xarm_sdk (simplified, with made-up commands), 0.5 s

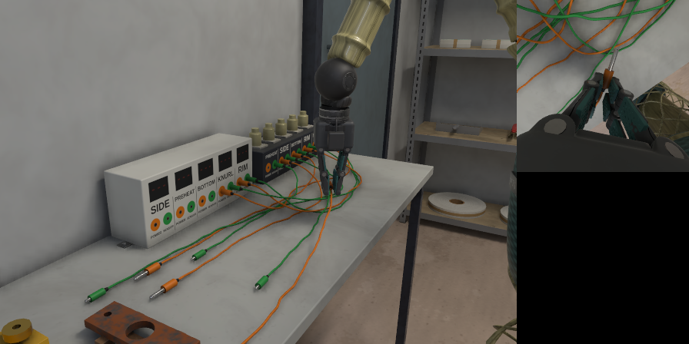R 527 -137 93, 0 -1 -100, -97 -25 0, 12. Camera 423 799 433, 26 -91 -32, -96 -28 -1
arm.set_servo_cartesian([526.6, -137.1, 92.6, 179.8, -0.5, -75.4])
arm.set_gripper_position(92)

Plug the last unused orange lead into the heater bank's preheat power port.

arm.set_servo_cartesian([587.5, -260.3, 91.7, 179.6, -1.0, -36.3])
arm.set_gripper_position(0)
